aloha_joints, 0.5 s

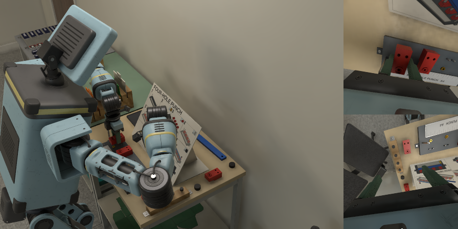R joints 109 71 -80 136 95 -96 65, 341 -295 241, 0 0 -100, 1 100 0, 110. L joints 103 34 -110 127 69 -75 -83, 323 118 62, 0 0 -100, -1 -100 0, 36. Torso joints 455. Base. Camera -168 -1279 1280, 40 69 -60, 85 -53 -4
[1.791, 0.587, -1.927, 2.222, 1.208, -1.303, -1.448, 0.32, 1.895, 1.244, -1.394, 2.366, 1.663, -1.677, 1.135, 1.00, 0.455, 0.000, 0.000, 0.000]

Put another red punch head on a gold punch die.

[1.758, 0.579, -1.942, 2.193, 1.181, -1.285, -1.449, 0.00, 1.894, 1.244, -1.394, 2.367, 1.662, -1.677, 1.135, 1.00, 0.455, 0.000, 0.000, 0.000]
